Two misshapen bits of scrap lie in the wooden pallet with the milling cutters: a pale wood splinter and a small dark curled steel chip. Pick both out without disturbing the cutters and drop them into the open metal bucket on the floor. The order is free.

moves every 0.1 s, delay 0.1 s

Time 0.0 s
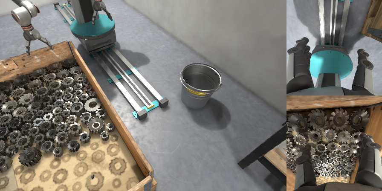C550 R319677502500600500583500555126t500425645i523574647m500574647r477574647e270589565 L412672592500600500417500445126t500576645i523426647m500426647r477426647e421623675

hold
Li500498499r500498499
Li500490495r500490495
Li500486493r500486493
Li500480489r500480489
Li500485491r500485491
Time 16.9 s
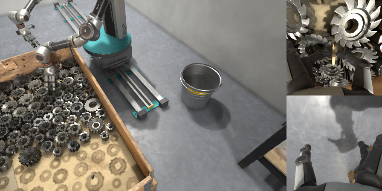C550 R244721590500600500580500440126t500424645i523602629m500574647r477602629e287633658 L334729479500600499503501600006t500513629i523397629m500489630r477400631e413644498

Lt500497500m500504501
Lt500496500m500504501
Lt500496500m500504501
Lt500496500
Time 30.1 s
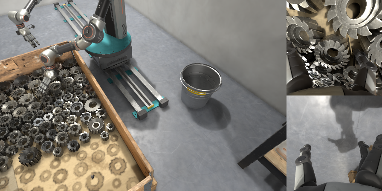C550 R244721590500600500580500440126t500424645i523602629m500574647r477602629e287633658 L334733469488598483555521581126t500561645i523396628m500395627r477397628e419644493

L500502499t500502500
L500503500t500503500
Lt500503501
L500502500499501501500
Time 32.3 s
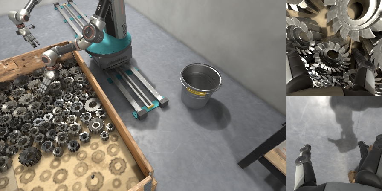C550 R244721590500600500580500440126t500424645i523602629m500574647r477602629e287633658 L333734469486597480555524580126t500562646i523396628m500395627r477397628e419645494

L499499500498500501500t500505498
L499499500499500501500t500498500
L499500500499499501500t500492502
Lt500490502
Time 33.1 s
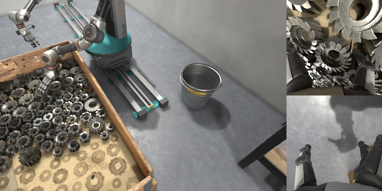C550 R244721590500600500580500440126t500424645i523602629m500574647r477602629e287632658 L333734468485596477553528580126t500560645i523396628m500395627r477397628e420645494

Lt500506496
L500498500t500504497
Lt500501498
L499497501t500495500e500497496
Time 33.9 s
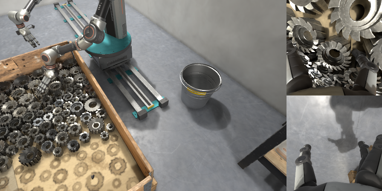C550 R244721590500600500580500440126t500424645i523602629m500574647r477602629e287632658 L333732469485596477553528580126t500557644i523396628m500395627r477397628e420645493

L500499499t500497505
L500499498t500501503
Lt500509500
Lt500514497
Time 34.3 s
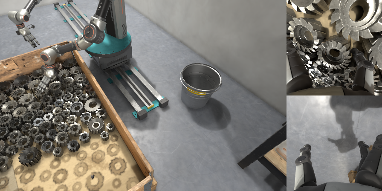C550 R244721590500600500580500440126t500424645i523602629m500574647r477602629e287632658 L333731468485596477553527580126t500559648i523396628m500395627r477397628e420644493

Lt500513495
Lt500506496
Lt500501498
Lt500497500
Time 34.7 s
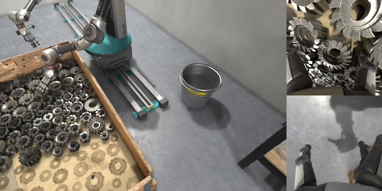C550 R244721590500600500580500440126t500424645i523602629m500574647r477602629e287633658 L333731468485596477553528580126t500564644i523396628m500395627r477397628e420644493

Lt500496500
Lt500496500
Lt500496500
Lt500496500
Lt500496500
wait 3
L501500500i500499499m500499499
L502501501501499500500t500499500
L503501501501498499500
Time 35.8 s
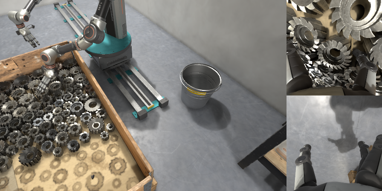C550 R244721590500600500580500440126t500424645i523602629m500574647r477602629e287632658 L333732468485596477553527580126t500560644i523396628m500395627r477397628e421645493

L504502501501497499500m500499499
L503503500t500501500
L502504499501498500500
L501504500m500499499
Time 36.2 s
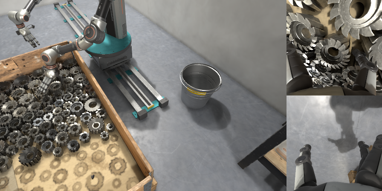C550 R244721590500600500580500440126t500424645i523602629m500574647r477602629e287632658 L334732468486597478551526582126t500560644i523396628m500394626r477397628e421645493

L501504500t500501501
hold
L500502500500499499500t500500501m500499499
Lt500500501
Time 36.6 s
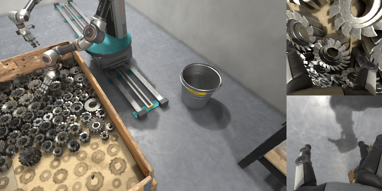C550 R244721590500600500580500440126t500424645i523602629m500574647r477602629e287632658 L335734468487597478550525583126t500561645i523396628m500394625r477397628e420645494

L500500500500500500500t500501500
hold
hold
L500500499
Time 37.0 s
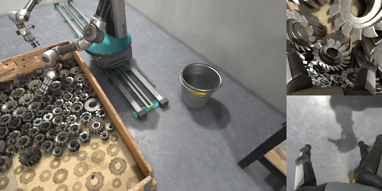C550 R244721590500600500580500440126t500424645i523602629m500574647r477602629e287632658 L335734468487597478549525583126t500562645i523396628m500393625r477397628e420645494

L500500498
L499500498
L499500498t500502499
L499500498t500501499
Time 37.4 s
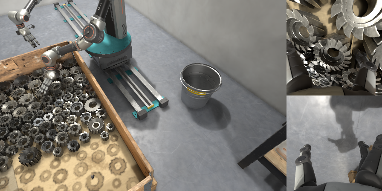C550 R244721590500600500580500440126t500424645i523602629m500574647r477602629e287632658 L334734468487597478549525583126t500562645i523396628m500393625r477397628e419645494

hold
Lt500499500
hold
hold
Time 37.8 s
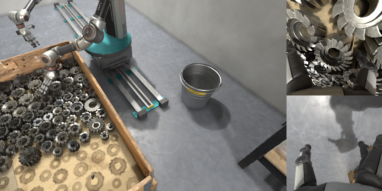C550 R244721590500600500580500440126t500424645i523602629m500574647r477602629e287632658 L334734467487597478549525583126t500562644i523396628m500393625r477397628e419645494

Lt500499500
hold
hold
L500500499t500499500
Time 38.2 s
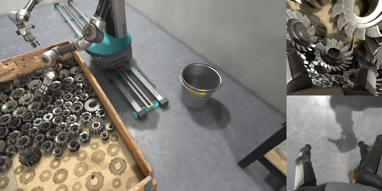C550 R244721590500600500580500440126t500424645i523602629m500574647r477602629e287632658 L334734467487597478549525583126t500561644i523396628m500393625r477397628e419645494

hold
L499500499
L499500499
Lt500499501
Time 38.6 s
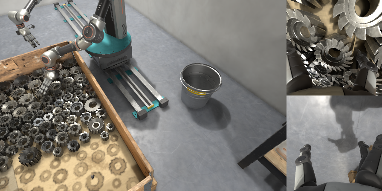C550 R244721590500600500580500440126t500424645i523602629m500574647r477602629e287632658 L334734467487597478549525583126t500562644i523396628m500393625r477397628e419645494

L500500499
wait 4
Lt500499500
Lt500501500
Lt500501499
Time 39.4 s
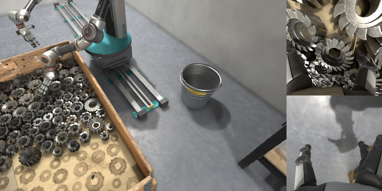C550 R244721590500600500580500440126t500424645i523602629m500574647r477602629e287632658 L334734467487597479549525583126t500562645i523396628m500393625r477397628e419645494

Lt500502499
hold
Lt500499500
L500499500
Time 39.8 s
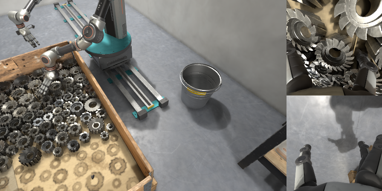C550 R244721590500600500580500440126t500424645i523602629m500574647r477602629e287632658 L334734467487597478549525583126t500564644i523396628m500393625r477397628e419645494

L500498501
L500497500t500499500
L500496500
L499496501
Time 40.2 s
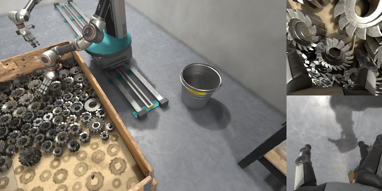C550 R244721590500600500580500440126t500424645i523602629m500574647r477602629e287632658 L334733467487597478549525583126t500563644i523396628m500393625r477397628e419645494

L499496501
L500496500t500499500
L500497500
L499497500t500499500
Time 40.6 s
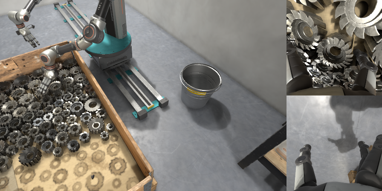C550 R244721590500600500580500440126t500424645i523602629m500574647r477602629e287632658 L334731467487597478549525583126t500562644i523396628m500393625r477397628e420644493

Lt500499500
L500499500
hold
hold
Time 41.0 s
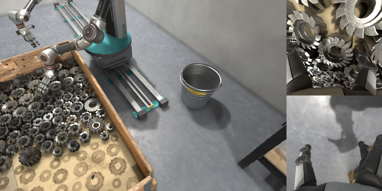C550 R244721590500600500580500440126t500424645i523602629m500574647r477602629e287632658 L334731467487597478549525583126t500561644i523396628m500393625r477397628e420644492

hold
Lt500501501
hold
hold
L501501501
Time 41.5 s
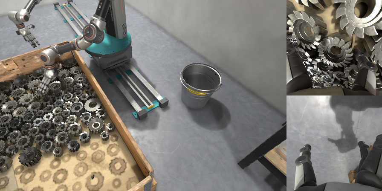C550 R244721590500600500580500440126t500424645i523602629m500574647r477602629e287632658 L334731467487597478549525583126t500562645i523396628m500393625r477397628e420644492

L503502502500499500500
L503503503501499500500
L503504503501499500500
L502505501500498500500
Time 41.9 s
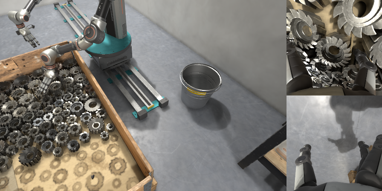C550 R244721590500600500580500440126t500424645i523602629m500574647r477602629e287632658 L335732468488597479548524584126t500562645i523396628m500393625r477397628e421645493

L501505500t500501500
L501505500t500502499
L501504500500499500500
L500503499
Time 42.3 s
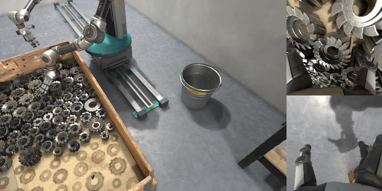C550 R244721590500600500580500440126t500424645i523602629m500574647r477602629e287632658 L335734468488597479547524585126t500563645i523396628m500393625r477397628e420645494

L499502497
L498501496
L498500497
L499500498
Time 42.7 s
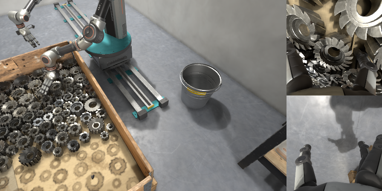C550 R244721590500600500580500440126t500424645i523602629m500574647r477602629e287632658 L335734467488597479546524585126t500564644i523396628m500393625r477397628e419645494

Lt500499500
L500500499t500499500
hold
hold
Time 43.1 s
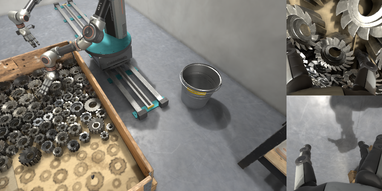C550 R244721590500600500580500440126t500424645i523602629m500574647r477602629e287632658 L335734466488597479546524585126t500563644i523396628m500393625r477397628e419645494

hold
L500499500
L500497500
L500495500
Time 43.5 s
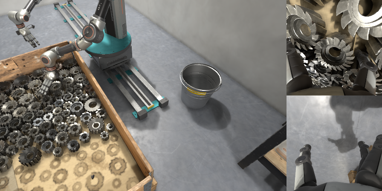C550 R244721590500600500580500440126t500424645i523602629m500574647r477602629e287632658 L335734466488597479546525585126t500563644i523396628m500393625r477397628e419645494

hold
hold
hold
L500501500r500500501
L500502501
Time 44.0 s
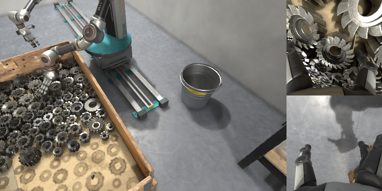C550 R244721590500600500580500440126t500424645i523602629m500574647r477602629e287632658 L335733466488597478546525585126t500563644i523396628m500393625r477397628e419645494

L500503501
L500503500r500500499
Lr500499499
Lt500499500r500499499
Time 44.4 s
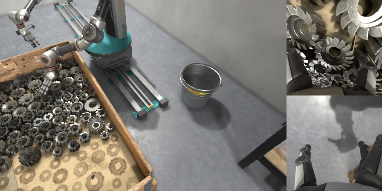C550 R244721590500600500580500440126t500424645i523602629m500574647r477602629e287632658 L335734466488597479546525585126t500563644i523396628m500393625r477397629e419645494

Lr500501501
Lr500500501
hold
hold
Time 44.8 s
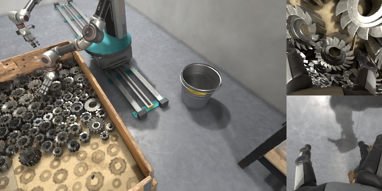C550 R244721590500600500580500440126t500424645i523602629m500574647r477602629e287632658 L335734466488597479546525585126t500562644i523396628m500393625r477396628e419645494

Lt500499500r500499499
Lr500499499
Lr500499499
Lt500498501
hold
Lt500497501
Lr500499499
Lt500498500
L500500500
Lr500499499
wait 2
L500497500r500499499
